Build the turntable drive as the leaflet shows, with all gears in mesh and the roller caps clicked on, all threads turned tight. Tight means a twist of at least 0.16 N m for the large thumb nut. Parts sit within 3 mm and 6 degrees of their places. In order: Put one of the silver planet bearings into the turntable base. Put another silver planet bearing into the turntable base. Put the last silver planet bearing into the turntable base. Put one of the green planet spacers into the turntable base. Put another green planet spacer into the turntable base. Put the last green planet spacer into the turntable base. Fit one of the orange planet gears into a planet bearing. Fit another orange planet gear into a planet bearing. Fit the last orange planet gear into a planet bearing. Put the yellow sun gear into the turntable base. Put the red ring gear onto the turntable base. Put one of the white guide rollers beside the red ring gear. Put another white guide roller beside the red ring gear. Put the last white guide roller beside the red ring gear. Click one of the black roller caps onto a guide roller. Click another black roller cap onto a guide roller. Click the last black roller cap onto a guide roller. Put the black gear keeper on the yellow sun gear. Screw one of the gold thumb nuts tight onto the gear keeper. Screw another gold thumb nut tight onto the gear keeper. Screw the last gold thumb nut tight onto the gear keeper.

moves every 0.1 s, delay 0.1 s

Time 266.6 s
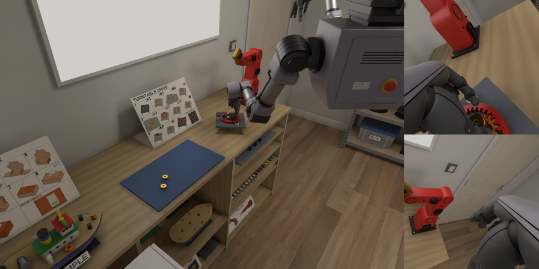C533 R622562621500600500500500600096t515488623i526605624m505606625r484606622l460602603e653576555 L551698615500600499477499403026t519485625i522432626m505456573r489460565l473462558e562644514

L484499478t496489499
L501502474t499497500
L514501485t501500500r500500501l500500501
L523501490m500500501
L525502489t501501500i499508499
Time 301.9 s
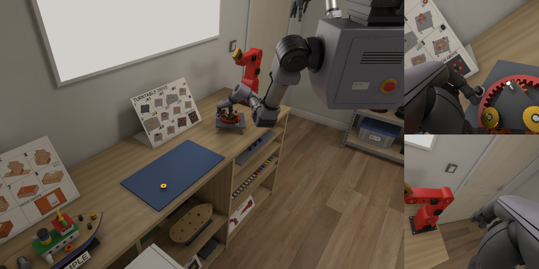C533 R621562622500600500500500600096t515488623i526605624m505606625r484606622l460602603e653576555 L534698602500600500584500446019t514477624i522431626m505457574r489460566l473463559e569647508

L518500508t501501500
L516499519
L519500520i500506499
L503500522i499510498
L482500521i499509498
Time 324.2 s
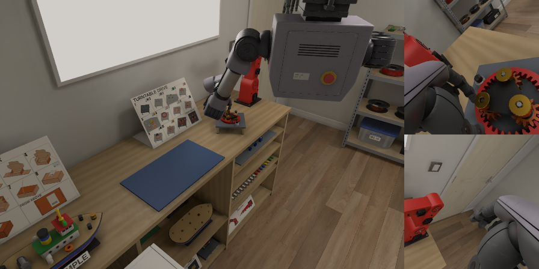C533 R614562640500600500518500598096t515488623i526605624m505606625r484606622l460602603e633576568 L536697620500600501419500441018t514474624i523425626m505457574r489460566l473462560e514646527

L518501491i499509499
L527500510i499507499
L518500520i500501500
L498500520i500499500
L489499522i500498500
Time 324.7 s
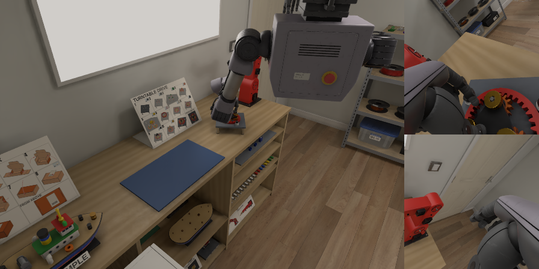C533 R614562639500600500518500598096t515488623i526605624m505606625r484606622l460602603e633576568 L546698618500600500419500441017t516477624i522433625m505457574r489460566l473462560e522649526

L488499523t494496500
L481498511t493490499
L474499492t497489499
L482501480t500497499
L501501480t501501500
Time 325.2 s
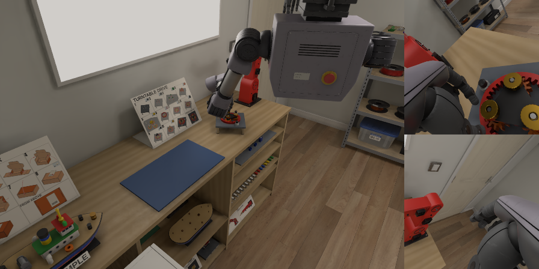C533 R614562639500600500518500598096t515488623i526605624m505606625r484606622l460602603e633576568 L536698623500600500419500441016t514475624i522431625m505457574r489460566l473462560e516645531

L511501478
L512502476i499507499
L518502491i499510499
L527500510
L517499520i500501500
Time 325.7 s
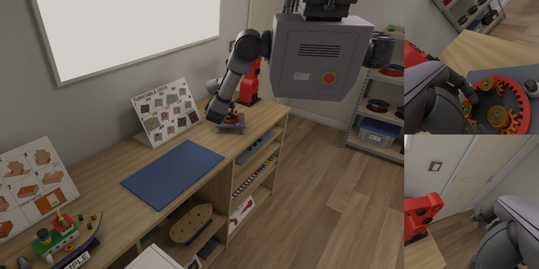C533 R614562639500600500518500598096t515488623i526605624m505606625r484606622l460602603e633576568 L540698614500600500419500441017t514476624i522432625m505457574r489460566l473462560e517648522

L499500520i500498500
L489499522t499498500
L488499523t494495499
L481498511t494490498
L474500492t497489498
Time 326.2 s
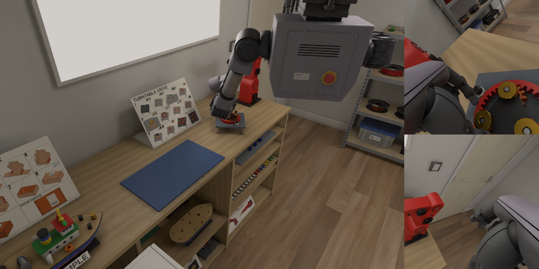C533 R614562639500600500518500598096t515488623i526605624m505606625r484606622l460602603e632576568 L542698624500600500419500441024t516483625i522432625m505457574r489460566l473462560e522647532

L483501480t500498500
L501500480t501501501
L511501478
L512502476i499507499
L519502491i499510499
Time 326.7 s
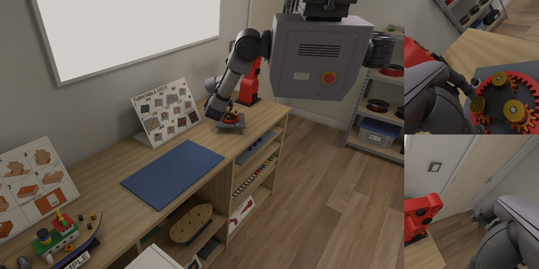C533 R614562640500600500518500598096t515488623i526605624m505606625r484606622l460602603e633576568 L538698618500600501419501441020t514475624i523424626m505457574r489460566l473462560e515647525

L526500510i499507499
L517499520i500501500
L498500520i500498500
L490499522
L488499523
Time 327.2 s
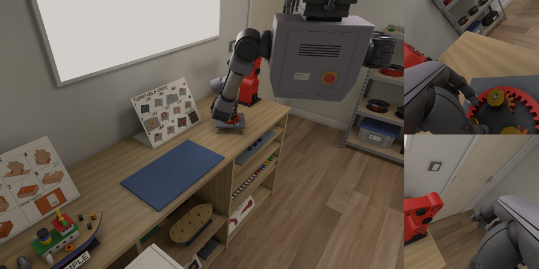C533 R614562639500600500518500598096t515488623i526605624m505606625r484606622l460602603e633576568 L544698620500600500419500441020t520480625i522433625m505457574r489460566l473462560e522648528

L481499510t494489498
L473500493t498489498
L478501488t500497499
Lt501501500
L500500501
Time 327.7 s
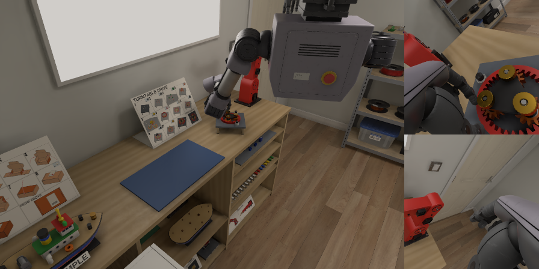C533 R614562639500600500518500598096t515488623i526605624m505606625r484606622l460602603e633576568 L534698622500600500419500441015t514473624i522431625m505457574r489460566l473462560e515645530

hold
L500500499
L505500492
L510500483
L511501478
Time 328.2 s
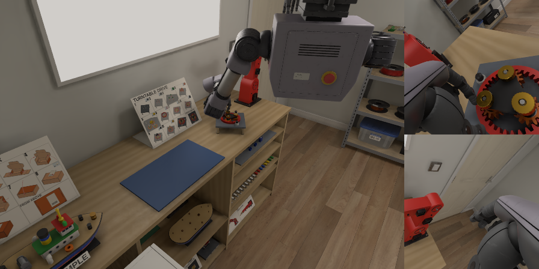C533 R614562639500600500518500598096t515488623i526605624m505606625r484606622l460602603e633576568 L535698622500600501419500441017t515475624i522431626m505457574r489460566l473462560e514645529

L512503476i499507499
L518502491i499510499
L526500509
L518499520i500501500
L498500521i500498500
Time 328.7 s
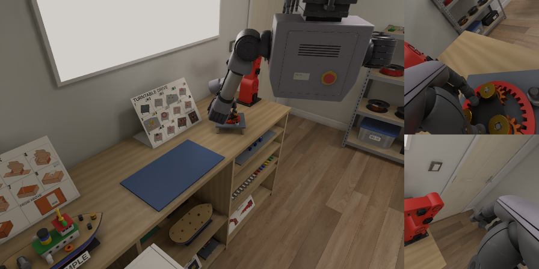C533 R614562639500600500518500598096t515488623i526605624m505606625r484606622l460602603e632576568 L544698616500600501419501441016t515475624i522433625m505457574r489460566l473462560e521649524

L489499522
L487498523t494496500
L481499511t493490499
L474500492t497489499
L482501480t500497500
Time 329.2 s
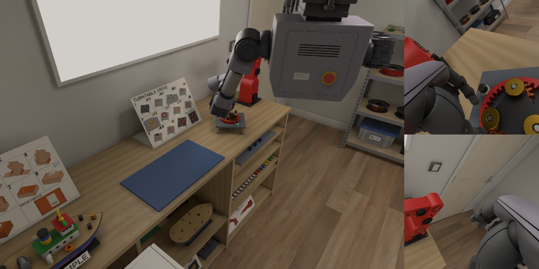C533 R614562640500600500518500598096t515488623i526605624m505606625r484606622l460602603e632576568 L540698626500600500419500441018t514477625i522431625m505457574r489460566l473462560e520646533

L501500479t501501500
L511501478
L512502476i499507499
L519501491i499510499
L527500510i499508499
